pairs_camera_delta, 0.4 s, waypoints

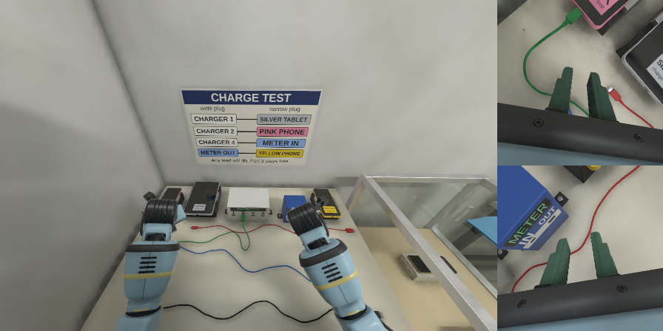R 214 221 632, 33 38 86, 80 37 -47, 28. L -294 217 637, -29 44 85, 82 -34 46, 20. Base. Camera 633, 0 -81 -59

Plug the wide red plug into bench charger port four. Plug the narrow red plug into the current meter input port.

R: position x=+141 y=+10 z=+1 rotation rx=-2.0 ry=+18.5 rz=+15.0 | L: position x=+49 y=+6 z=+24 rotation rx=-0.4 ry=-19.4 rz=-13.9 | base forward=+0 left=+0 turn_left=+0.0
